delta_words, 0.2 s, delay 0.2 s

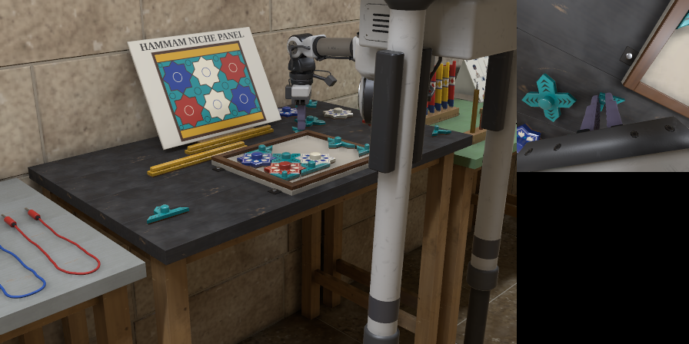R 115 478 1707, 0 100 1, -15 1 -99, 12. Base. Camera 504, -1 34 94, 100 2 0

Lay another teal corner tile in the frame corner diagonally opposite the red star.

R right 1 up 29 near 3 ccw 3 close 2
